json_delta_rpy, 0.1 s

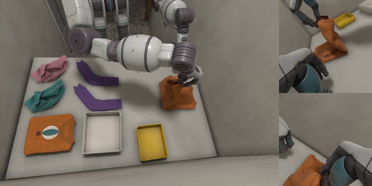R 693 180 184, -2 -8 -100, 25 97 -8, 0, tips 21 46 153, 33 60 154, 6 63 154. L 489 270 83, 0 0 -100, -100 6 0, 38, tips 21 -29 154, 30 -87 155, 6 -87 154. Base. Camera 935 -236 822, -35 25 -90, 34 93 13

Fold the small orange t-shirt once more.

{"right": {"position": {"x": 0.6, "y": 5.1, "z": -2.9}}}
